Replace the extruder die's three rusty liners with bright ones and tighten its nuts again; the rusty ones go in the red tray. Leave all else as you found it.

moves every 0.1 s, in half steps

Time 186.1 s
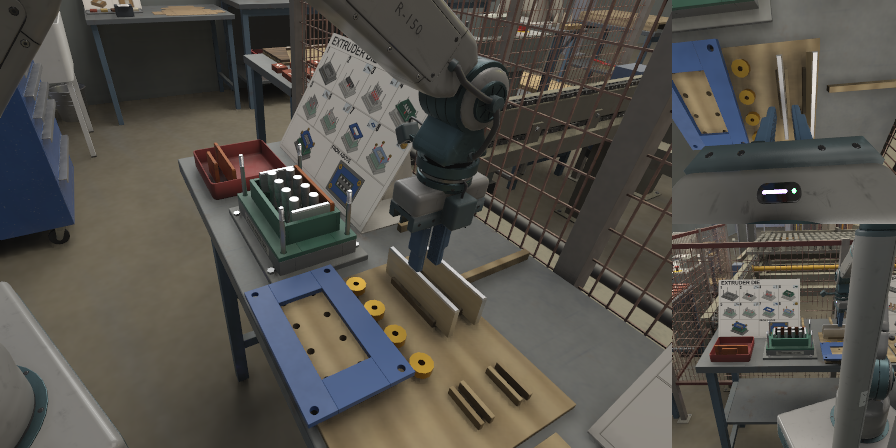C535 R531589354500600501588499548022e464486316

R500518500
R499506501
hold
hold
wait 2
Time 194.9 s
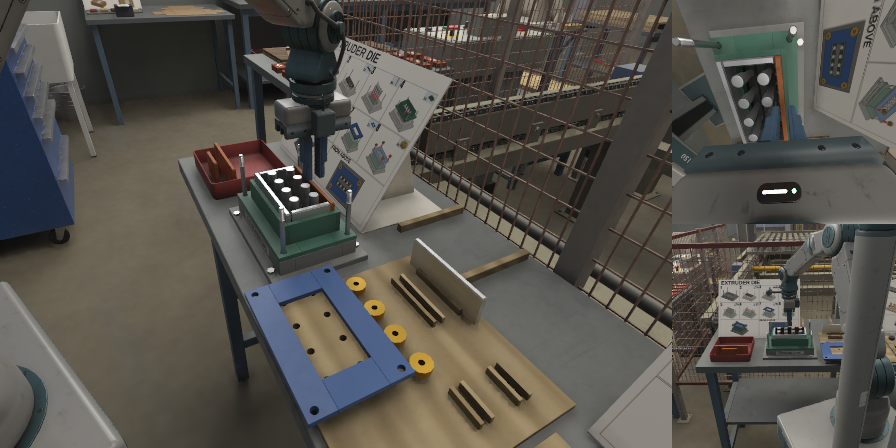C535 R491581401501600500588499548012e448482334

R499512499
R499510499
R496510498
R499512499
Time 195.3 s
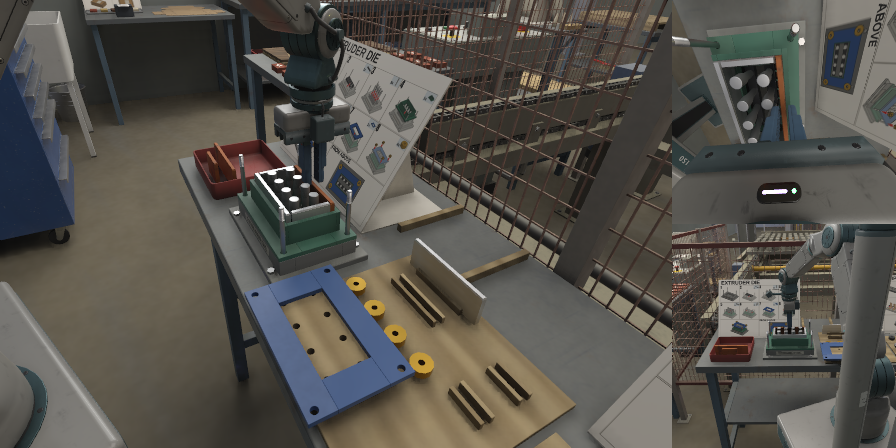C535 R490584400501600500587499548012e448482335

R500512500
R500512500
R500512500
R500510500
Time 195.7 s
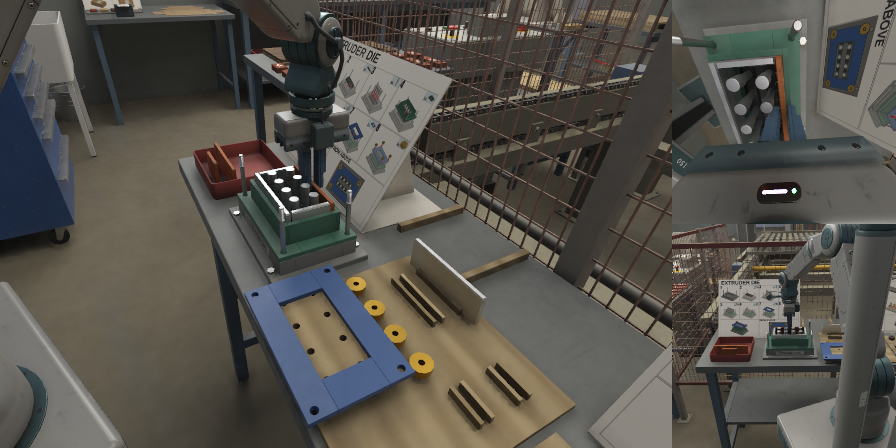C535 R490586400501600500587499548012e449483335

R500504500
hold
hold
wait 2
R500500500500500500488
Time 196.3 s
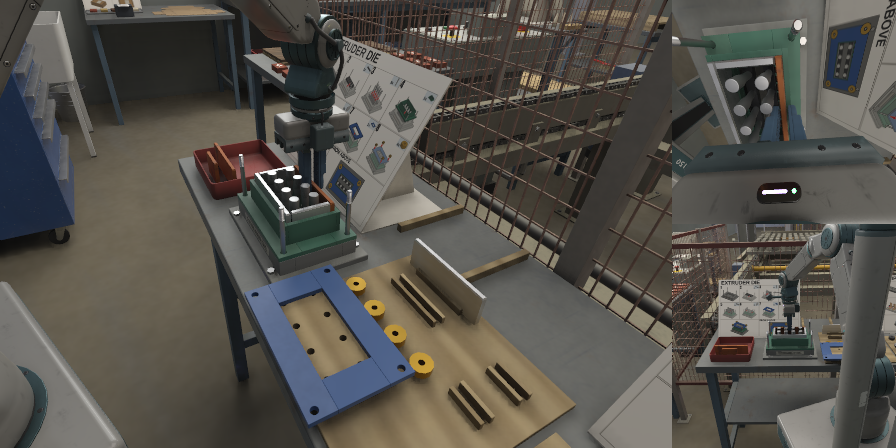C535 R490586400501600500587499548012e449483336

hold
hold
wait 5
R500482500
R500460500
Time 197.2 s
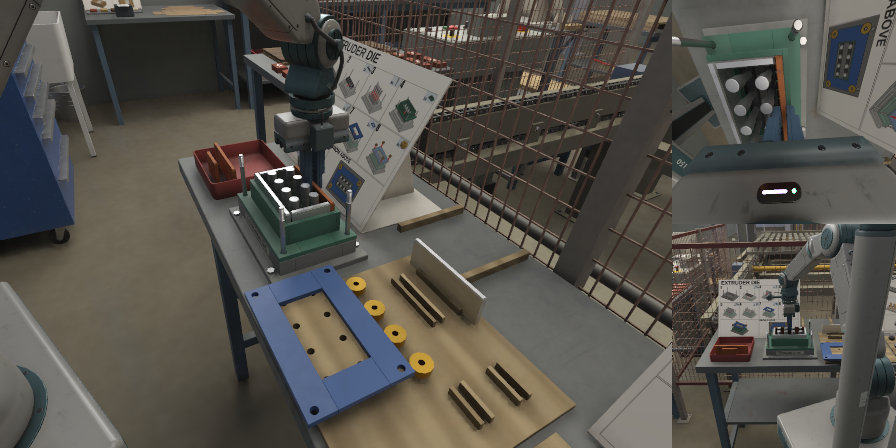C535 R490586400501600500588499548008e449483335

R500438500e488484478
R500426500
R500424500
R497422503
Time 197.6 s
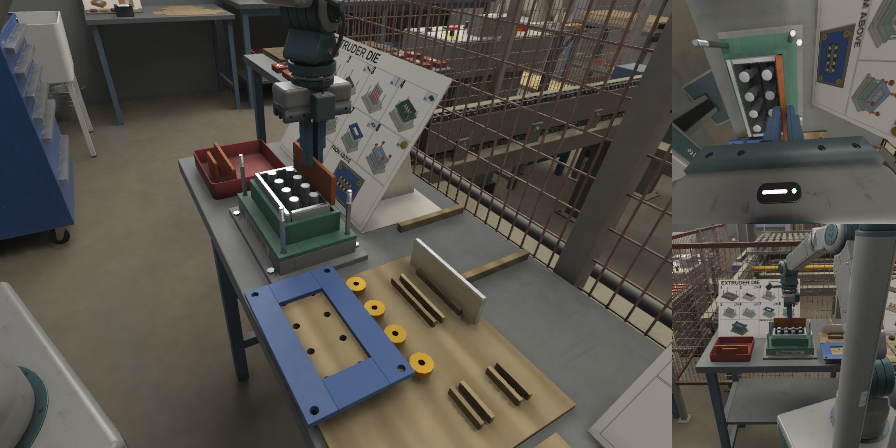C535 R490573400501600500588499548008e446480332

R483420517
R465420539
R439448569
R420484593
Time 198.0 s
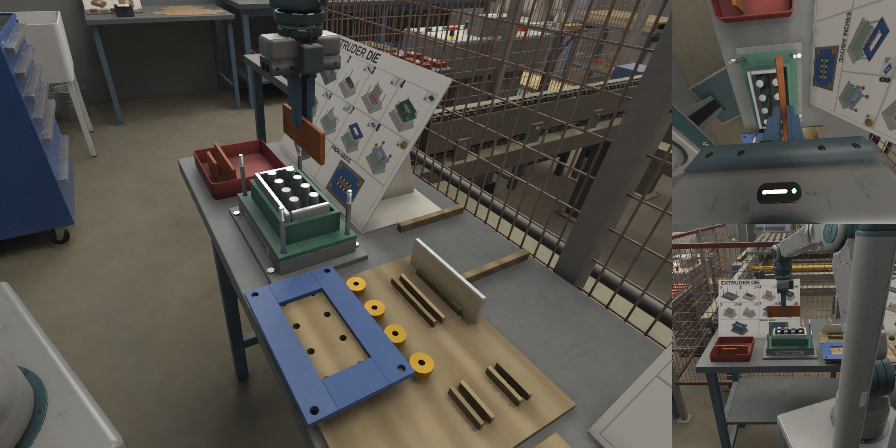C535 R484559407501600500588499548008e441478333

R409516602
R409526602
R411526601e494538569
R411526601
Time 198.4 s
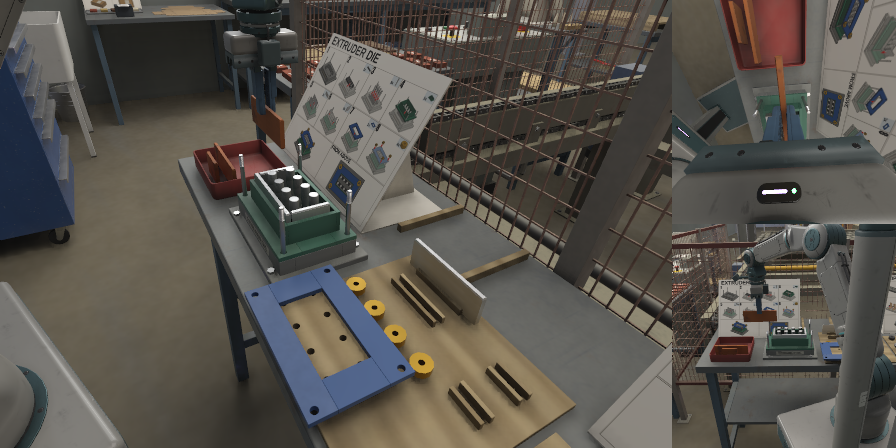C535 R466563428501600500588499548008e439484346

R411534601
R414544595
R433562577
R455574554
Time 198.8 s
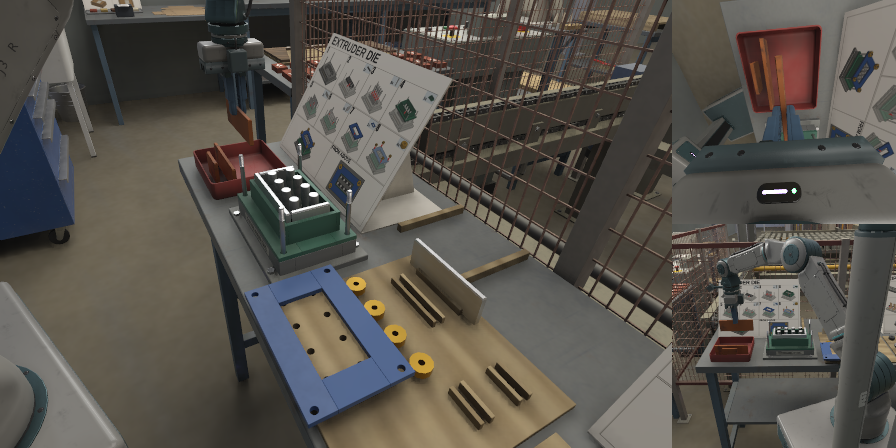C535 R449572447501600500587499548008e435495361

R477566528501502501500
R491546511
R500522500
hold
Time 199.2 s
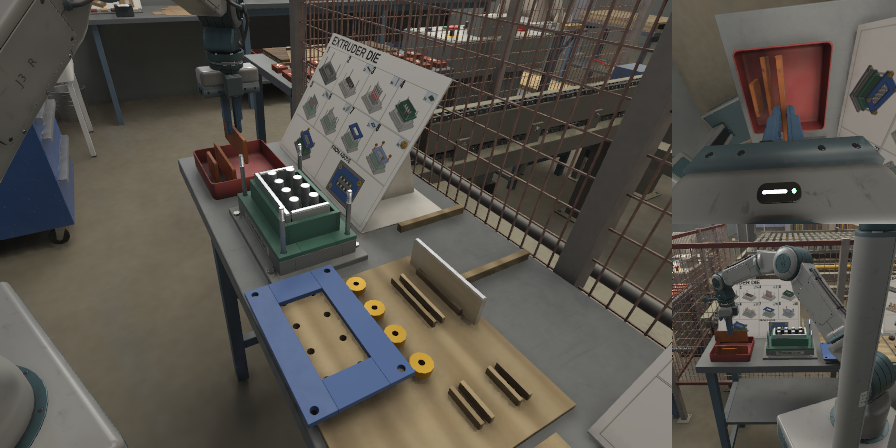C535 R446583451500600500588499548008e435500366

hold
hold
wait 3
R499494499
hold
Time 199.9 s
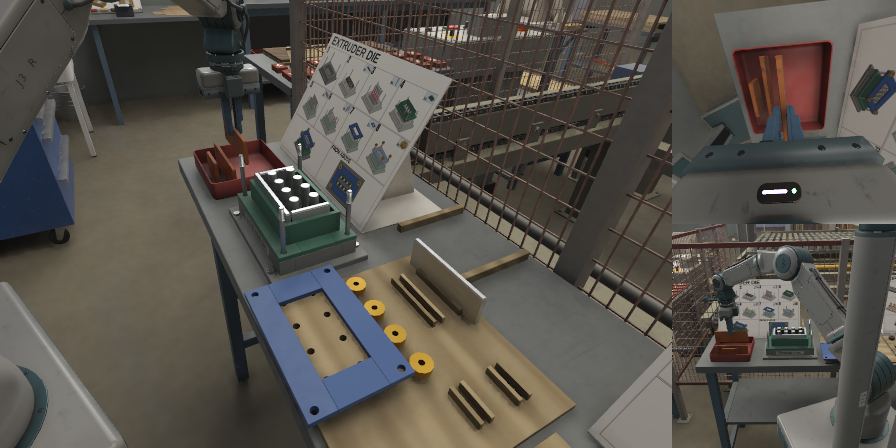C535 R446583451501600501588499548008e435500366

hold
hold
hold
R501514499
R501532499
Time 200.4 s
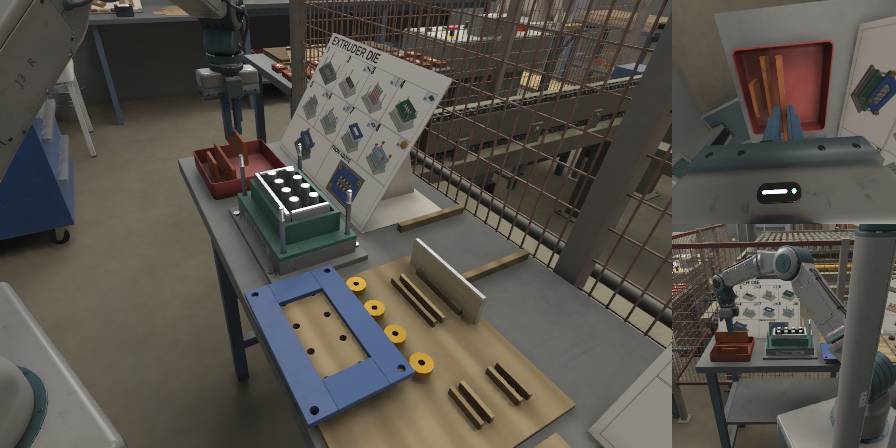C535 R446585450501600501588499548008e435500366

R501548499e512518513
R500550500
R500542500
R501530499499500499500
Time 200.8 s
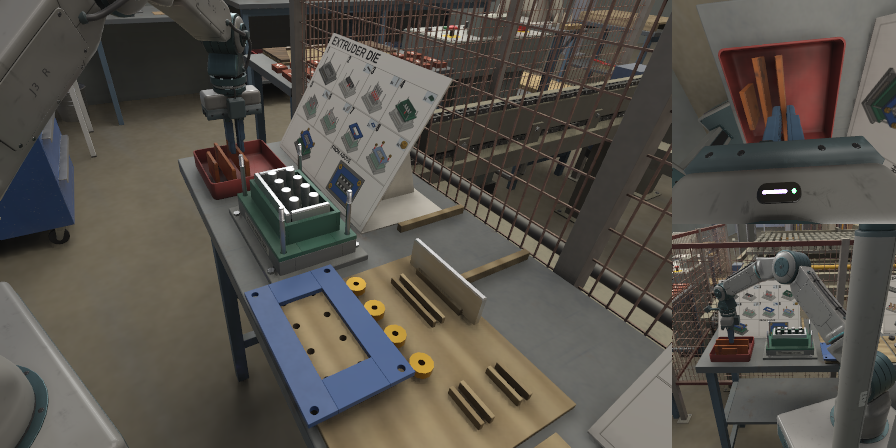C535 R446595451501600501588499548008e437503368

R499520499
R499516499
R500508500
hold
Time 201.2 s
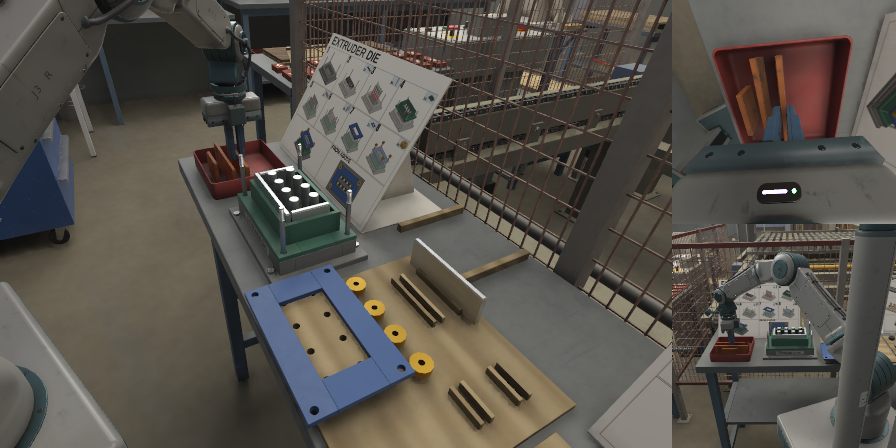C535 R446597451501600500588499548008e436505370

hold
R500498500
hold
hold
hold
R500496500
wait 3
R500496500500500500514
R500500500500500500510
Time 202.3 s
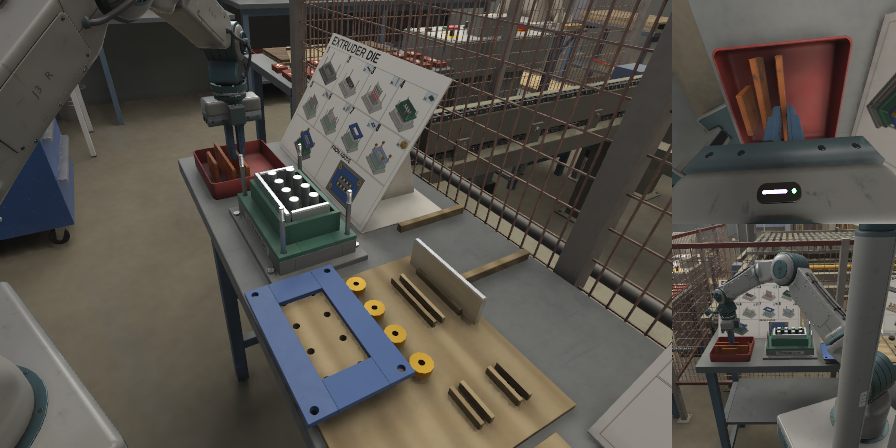C535 R446597451501600500588499548019e436505370

hold
R500492497
R500474497
R503444494
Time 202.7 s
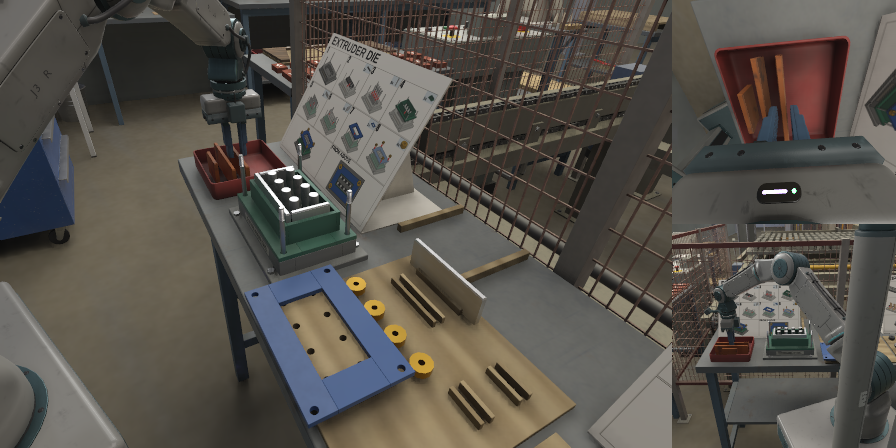C535 R446595451501600500588499548018e436504369

R510416490
R528404474
R551408452501500501504
R573434431
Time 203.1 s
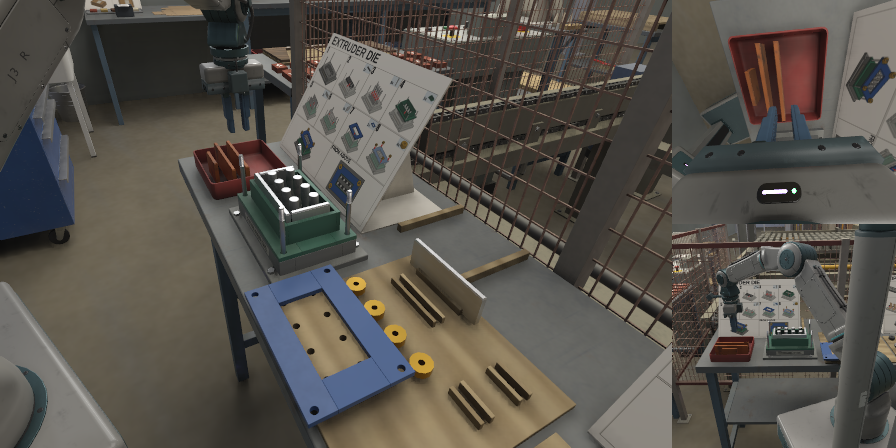C535 R451578446501600500588499548021e436496362

R587462417500500500497e533456433
R593486412
R596496409
R596496409
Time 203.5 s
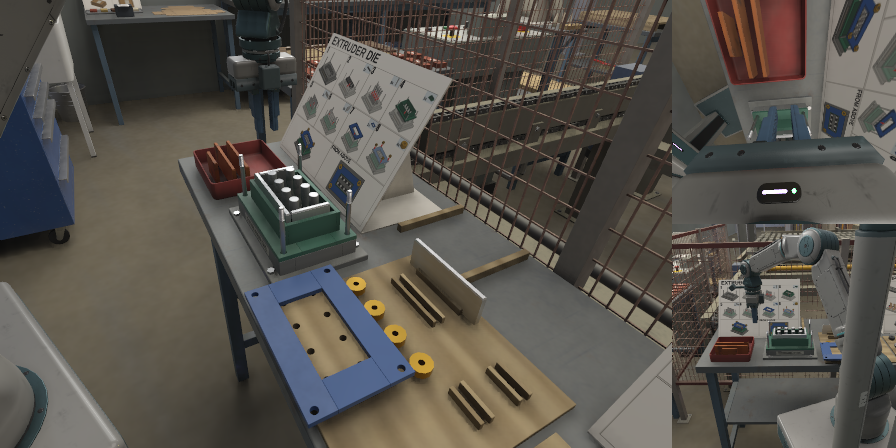C535 R469573429501600501588499548018e442488348

R596496409
R596496409
R596498409499500501505e531488449
R596496409e532492450
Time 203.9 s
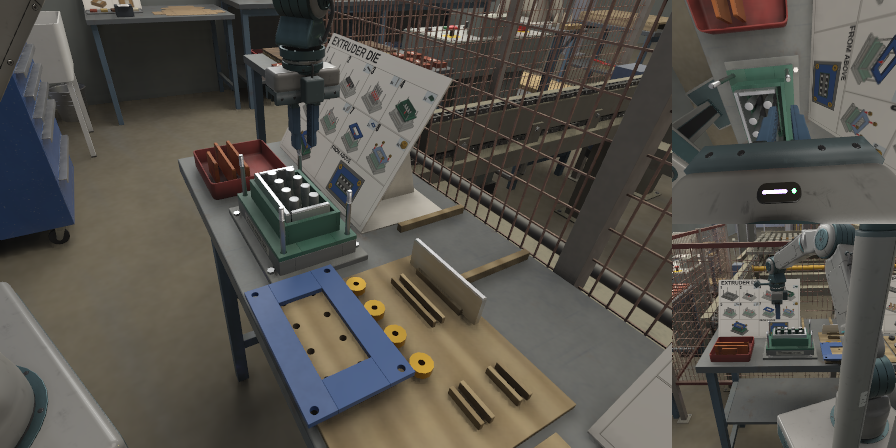C535 R488572410501600500588499548023e447484338

R597496411500500500497
R596496409
R594496411
R596496409
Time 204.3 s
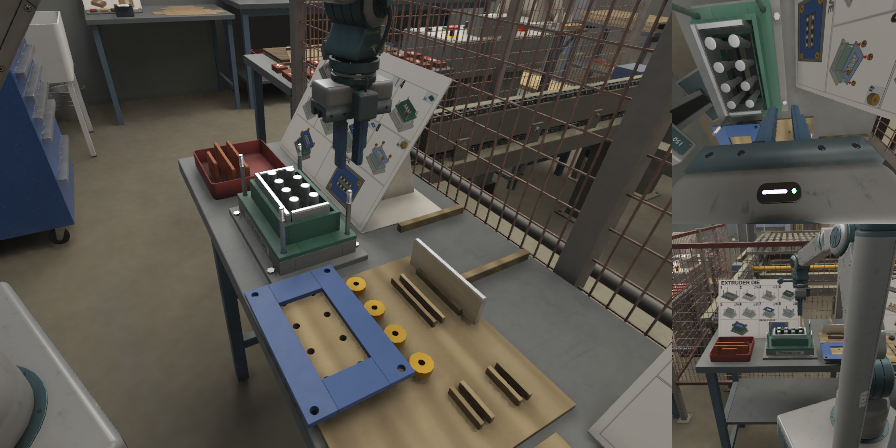C535 R507572392501600500588499548020e453483329

R597498411
R596498409e539514463
R596498409500500500505e545518463
R591514413
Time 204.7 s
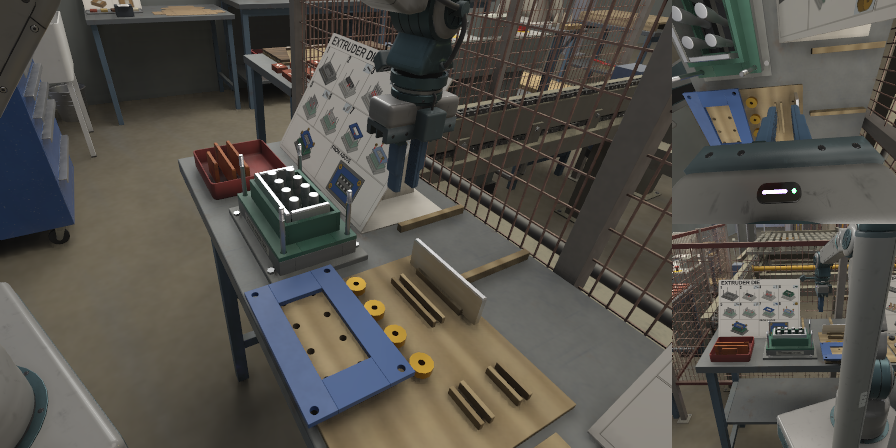C535 R527571374501600500588499548025e461485322

R587536420500500500497
R568564438
R546580459
R520576481
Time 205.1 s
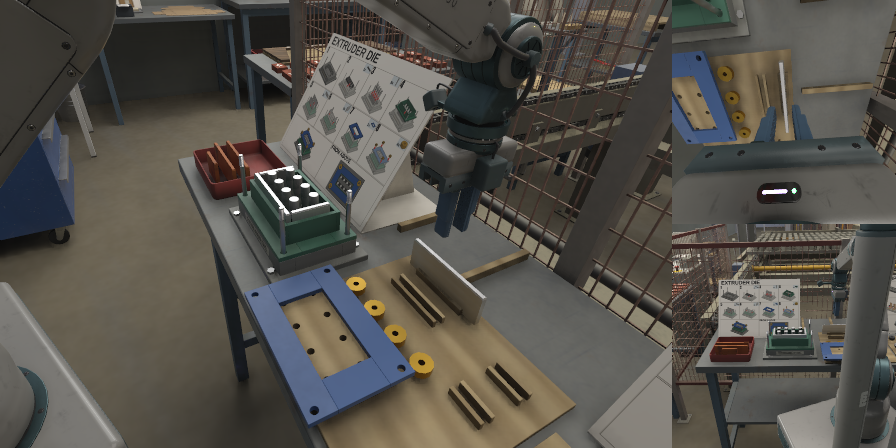C535 R541582361500600500588500548022e470492319

R507556493
R503532497
hold
hold
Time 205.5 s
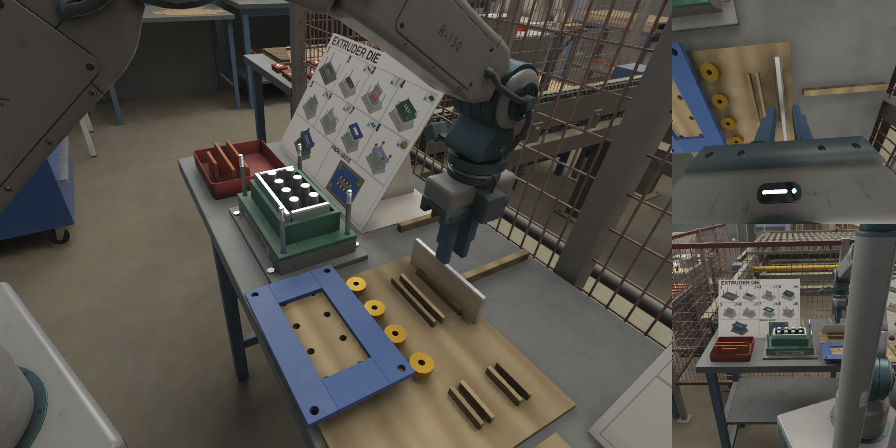C535 R542590360500600500588500548022e473495319

hold
hold
hold
R499500501
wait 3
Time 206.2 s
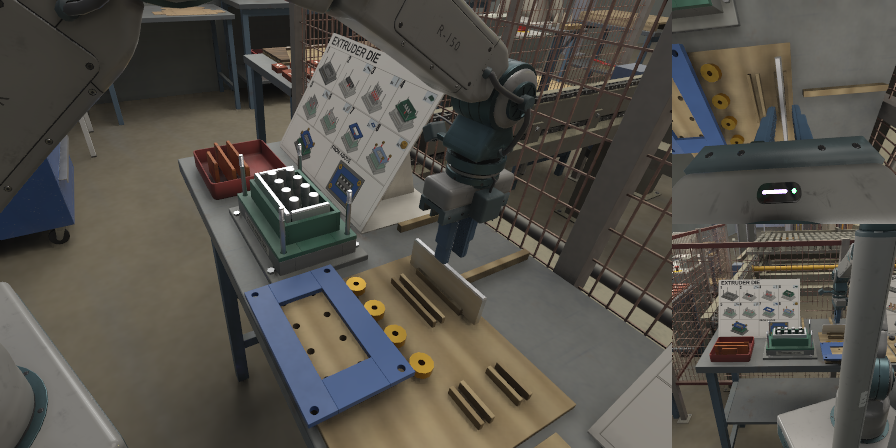C535 R542590360501600500588499548022e472494319

R499514496
R497526494
R497534494
R499528499
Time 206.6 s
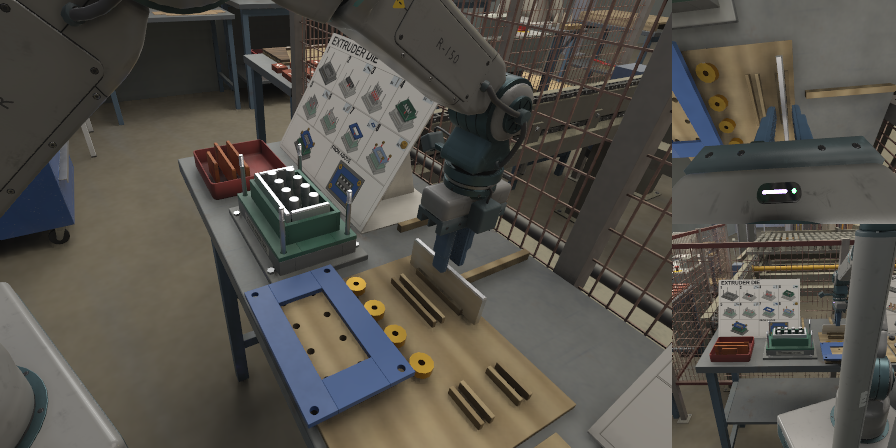C535 R541594359500600500588500548022e473495320

R500518500
hold
hold
R499498499500500500478
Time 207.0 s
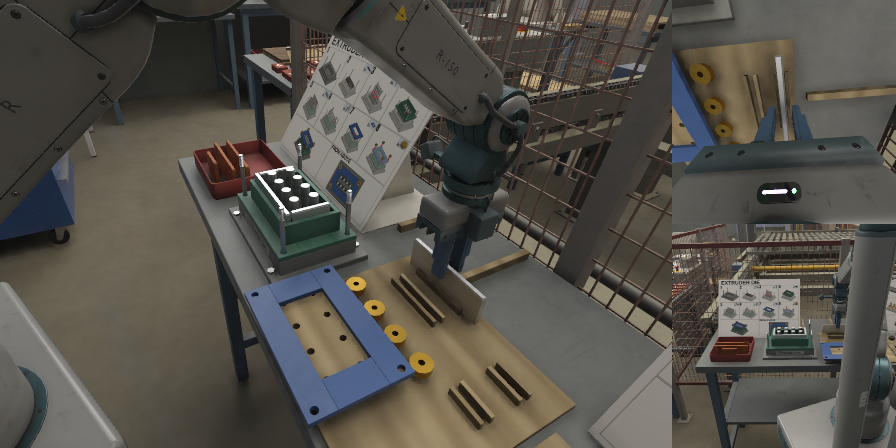C535 R542596359501600500588499548022e474496320

Re503500492
R500500500
hold
hold
hold
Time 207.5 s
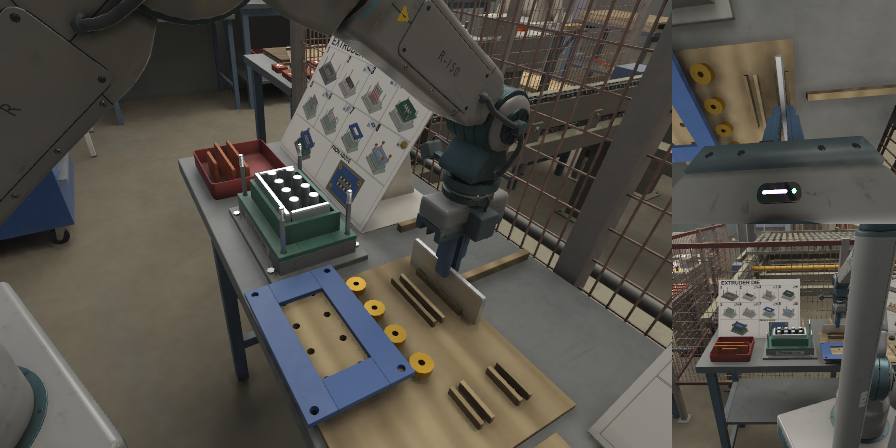C535 R541596359500600500588500548008e474496319

R500480500
R499460501
R497432503
R491414505
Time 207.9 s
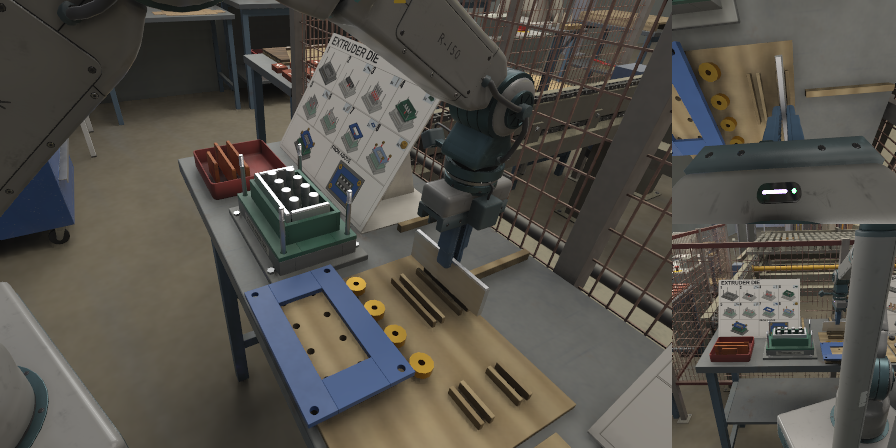C535 R541590359500600500588500548008e472494318

R478396518
R459390533
R431402555
R412424570
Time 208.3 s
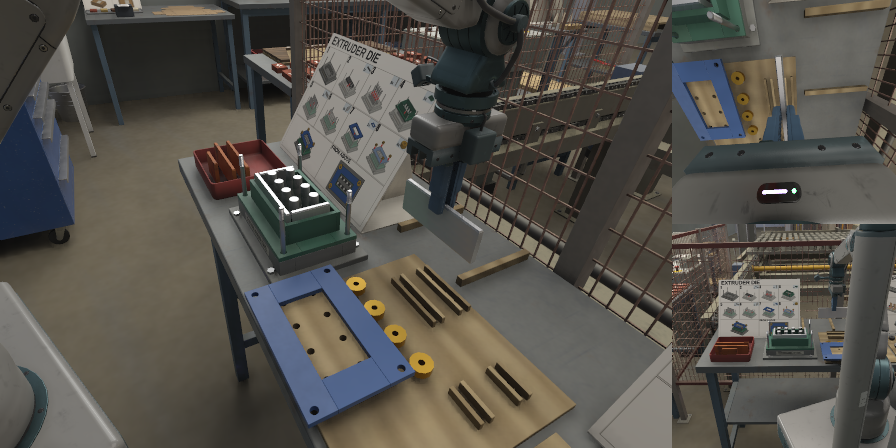C535 R534570365501600500588499548008e463486319

R397444581e442464514
R396454582
R395458581
R394462583
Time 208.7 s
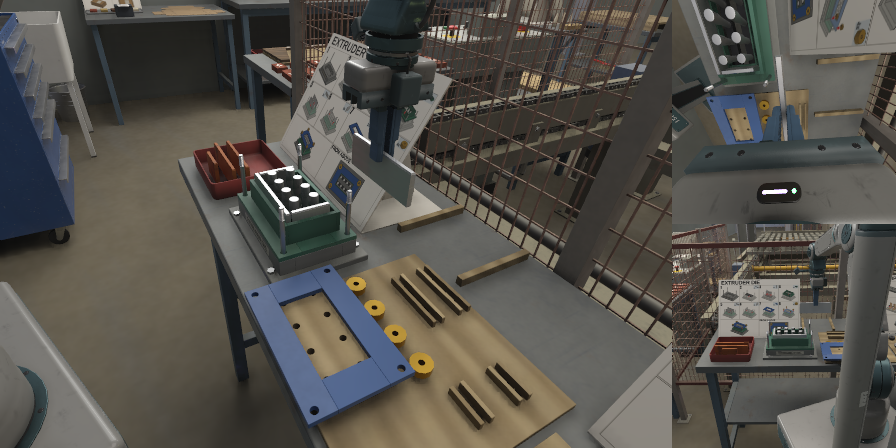C535 R513561382501600500588499548008e451479322

R393472585
R397490581
R419528563
R446562542
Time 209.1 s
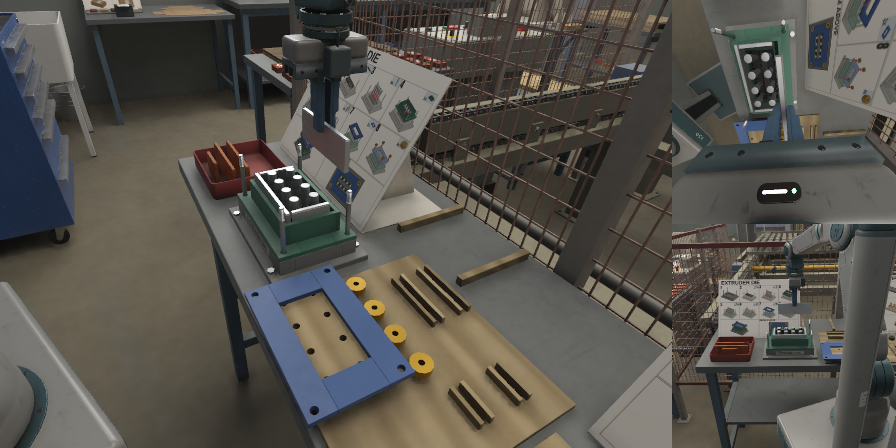C535 R493559398501600500588499548008e444478328

R474568519e514514517
R491548505500500500500
R499522499
hold
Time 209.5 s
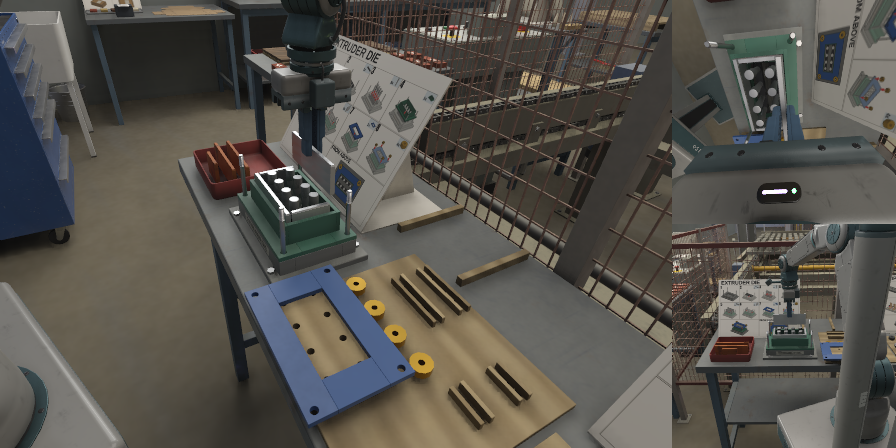C535 R490570400501600500588499548008e446480330

hold
hold
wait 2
R500504500
R503510500
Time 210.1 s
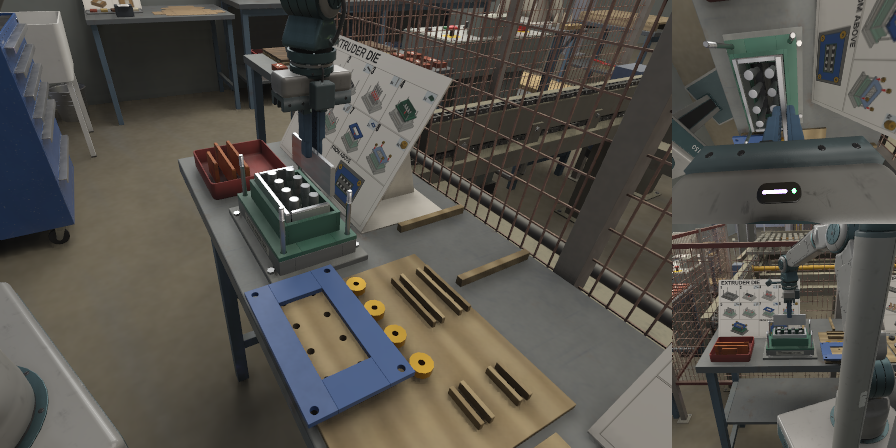C535 R490571400501600500588499548008e446480330

R503518500
R500522500
R499524499
R499526499
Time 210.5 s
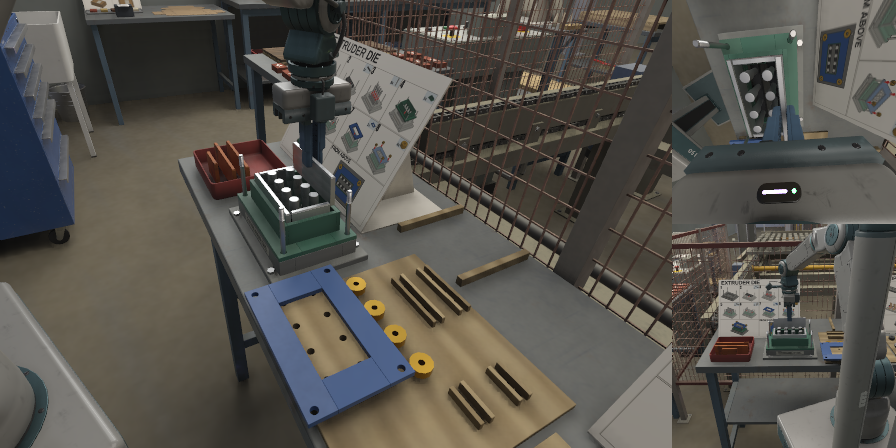C535 R490576400501600500588499548008e447481332

R501528499
R500530500
R500530500
R500530500
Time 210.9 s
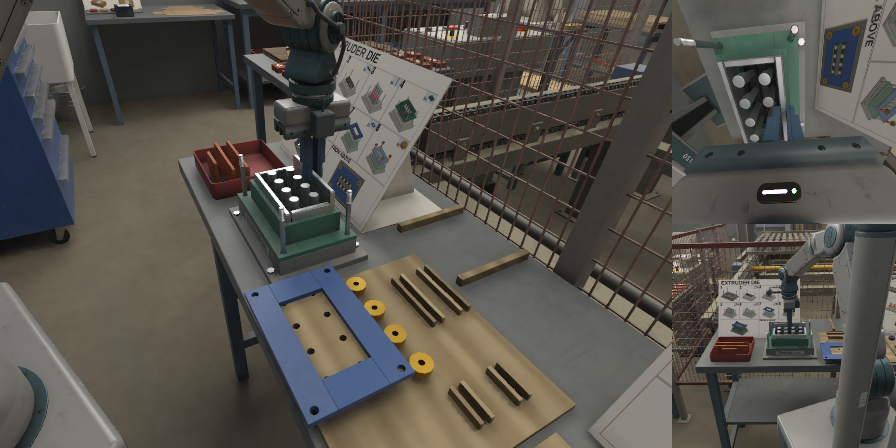C535 R490582400501600500588499548008e449483333

R500522500
R500514500
R500506500
R500506500
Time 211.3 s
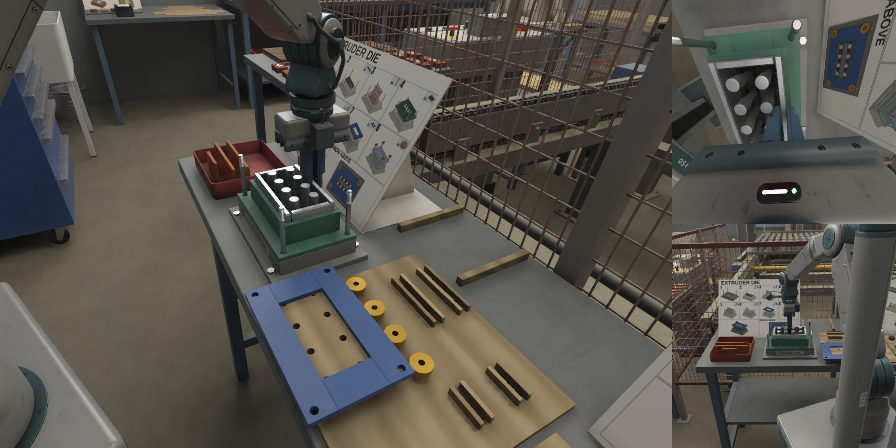C535 R490586400501600500588499548008e450484335

hold
hold
R500504500500500500514
R500502500500500500504
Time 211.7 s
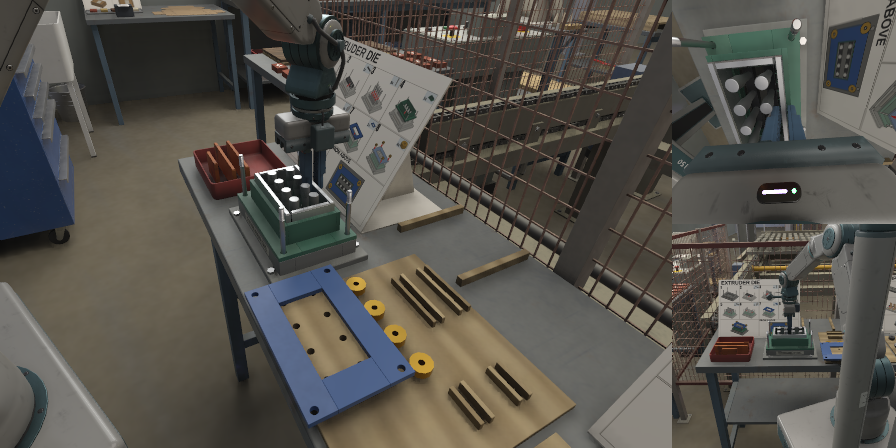C535 R490586400501600501588499548022e450484335

R499500499
R499480499
R500460497500496500500
R503432492500482500500
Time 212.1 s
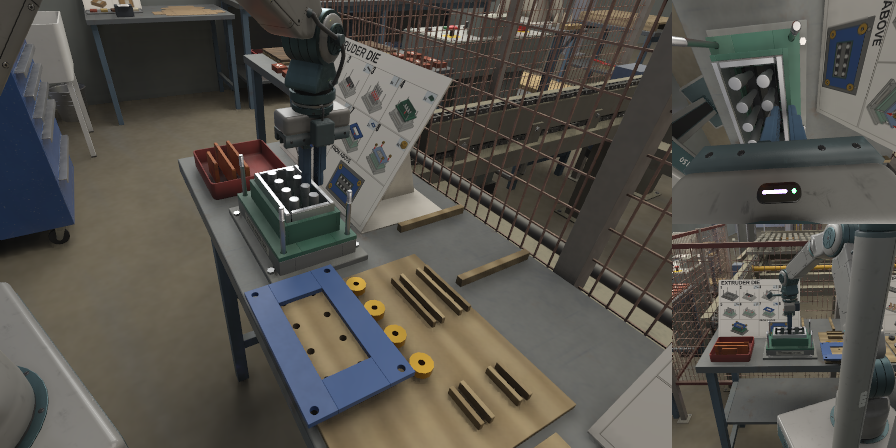C535 R490583400501600501587499549012e449483334

R505420476500466500507
R512432437500450500500
R520458399499438501508e482466426
R525490375499438501500e484470422
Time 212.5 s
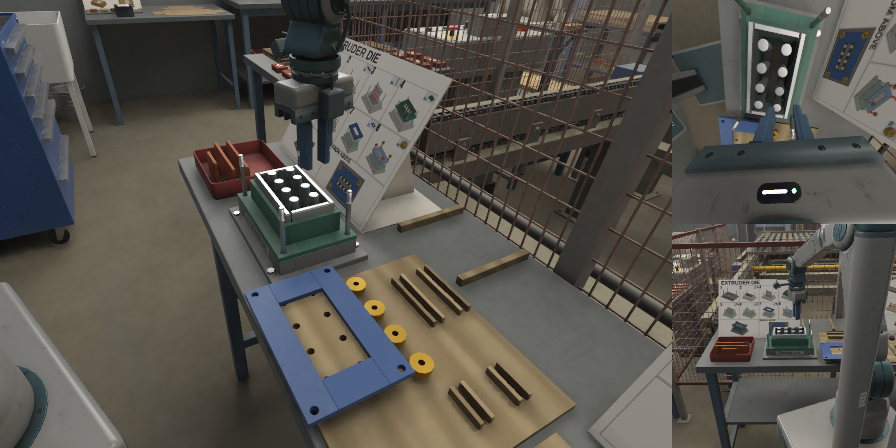C535 R492570389501600500568499573025e445477323

R526510371500442500506
R523522370500446500500
R523522370500446500506
R526524371499446501500
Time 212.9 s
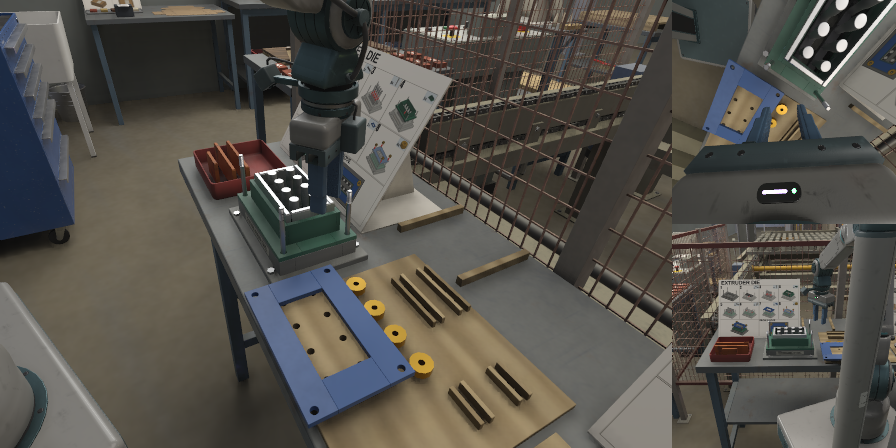C535 R497573363501600501535499594037e440472310

R526524371499446501507
R526522371500448500500
R525524372500446500506
R523530373500444500500
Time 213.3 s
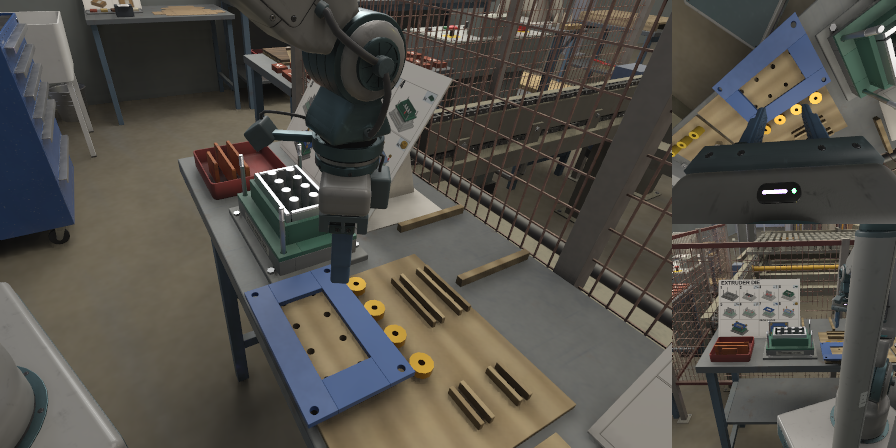C535 R503578337500600501499499600050e438470302

R523542382500442500500
R520560404500444500500e534512460
R513572432499448499500e548518463
R507566466499462499500
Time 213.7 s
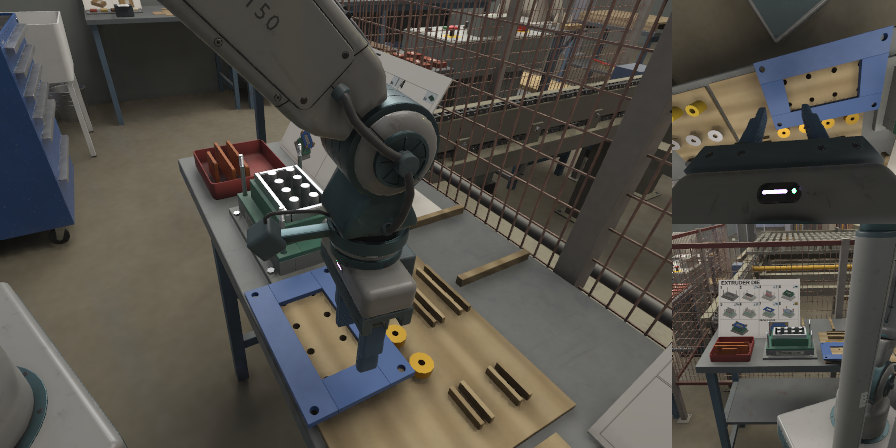C535 R506589317500600501462499592050e444473294

R503546486499476499505
R500522497
R500506500500496500497
hold
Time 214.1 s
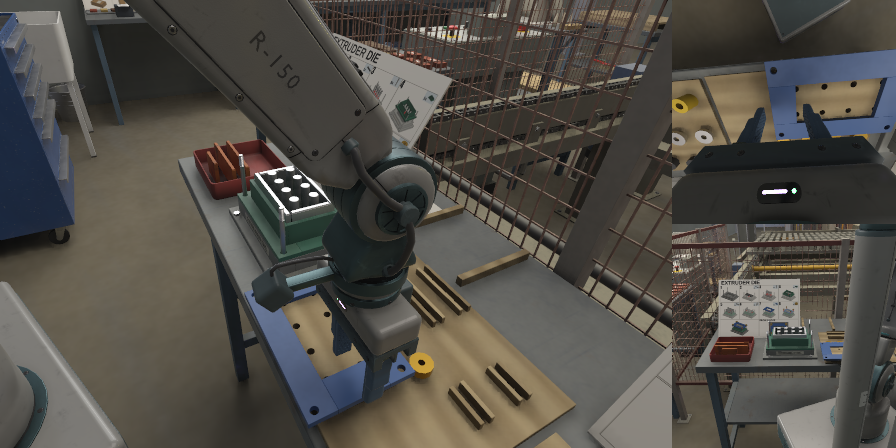C535 R507595315500600500452500588052e448474293

hold
R500500500
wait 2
R501512499
R501526499
R501532499
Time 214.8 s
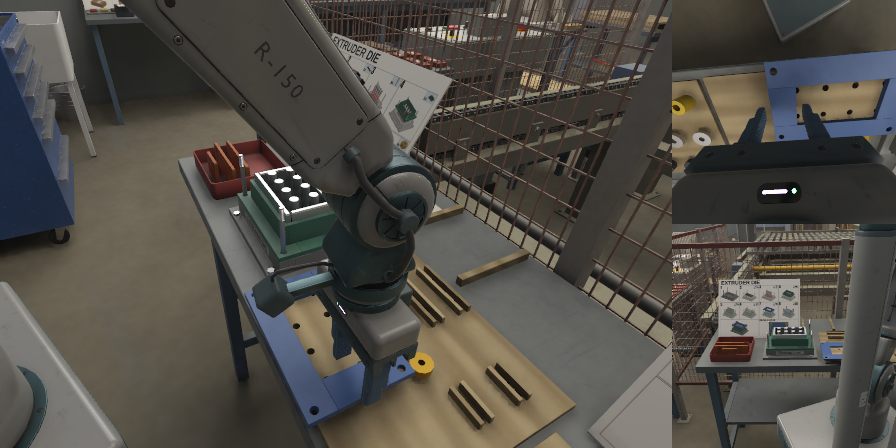C535 R507598315500600500452500588052e450475292

R501526501
R500514500
R500506500
hold
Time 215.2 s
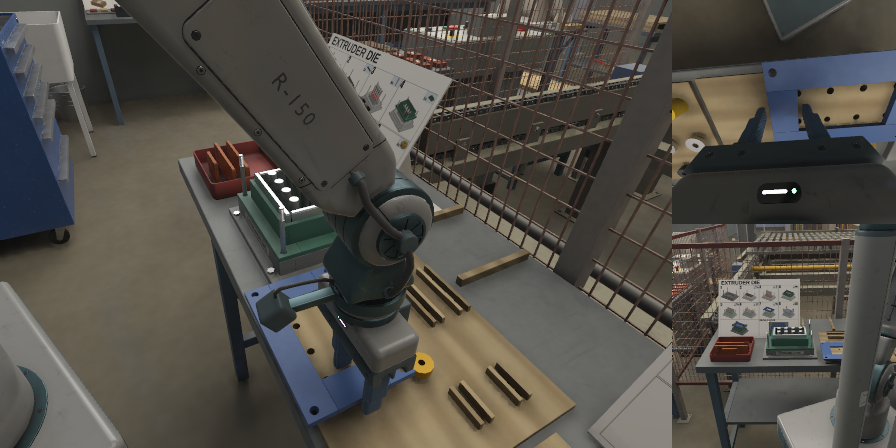C535 R507601315500600500452500588052e453477292

R500500500500500500474
hold
hold
hold
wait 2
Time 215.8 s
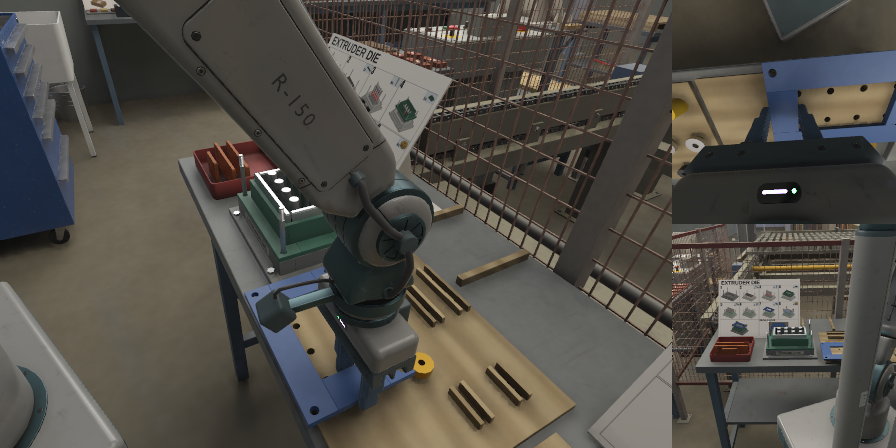C535 R507601315500600500452500588039e453477292

R500484500
R500466500
R499448501
R499436501
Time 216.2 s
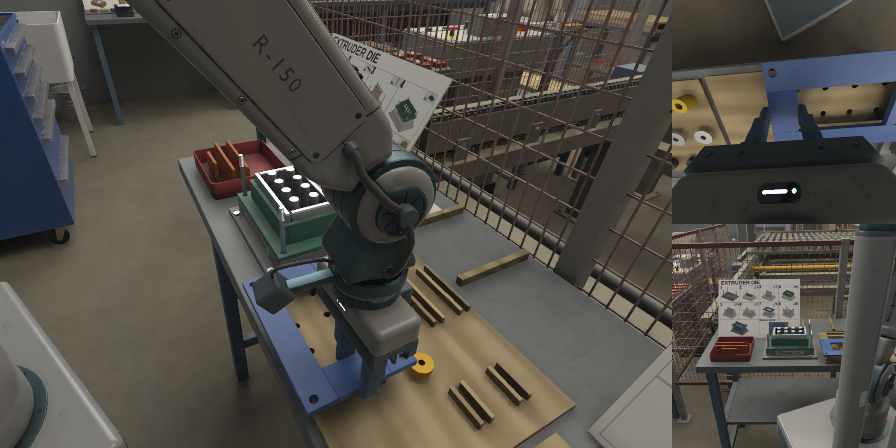C535 R507594315501600500452501588040e449475293

R500418503
R498400507
R497384517
R494380528
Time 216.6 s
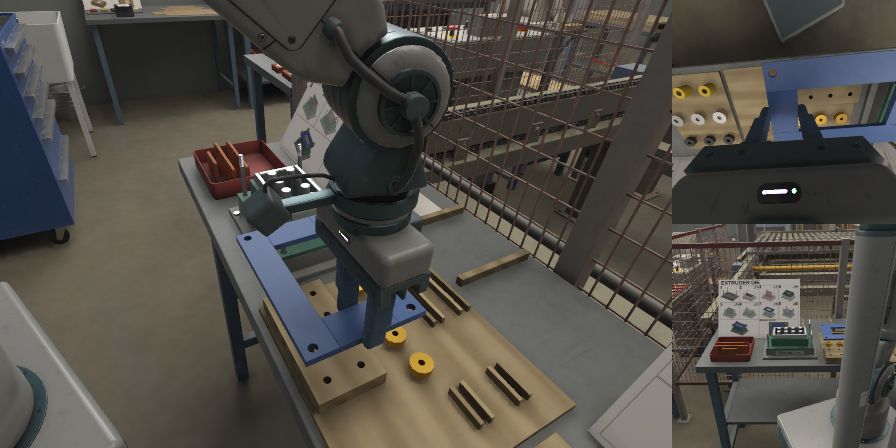C535 R507574317501600500452500588040e436470295

R487388553
R481408579
R476448603
R473484617
